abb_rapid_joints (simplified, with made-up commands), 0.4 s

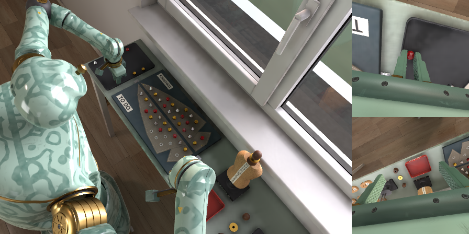R joints 147 71 -103 130 -106 130 -166, 342 -298 1094, 0 0 -100, 0 100 0, 110. L joints 103 80 -118 124 98 -82 81, 368 374 802, -1 2 -100, -17 98 2, 14. Torso joints 257. Base. Camera 202 -416 1847, 27 42 -87, 90 -44 7
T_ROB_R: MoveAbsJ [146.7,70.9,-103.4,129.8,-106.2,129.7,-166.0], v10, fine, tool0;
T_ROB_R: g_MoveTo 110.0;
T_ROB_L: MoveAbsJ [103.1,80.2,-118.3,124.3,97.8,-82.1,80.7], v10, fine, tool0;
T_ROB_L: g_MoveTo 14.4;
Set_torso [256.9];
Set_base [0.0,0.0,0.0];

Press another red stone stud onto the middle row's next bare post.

T_ROB_L: MoveAbsJ [104.2,80.7,-117.5,125.0,99.6,-84.0,81.1], v20, fine, tool0;
T_ROB_L: g_MoveTo 0.0;
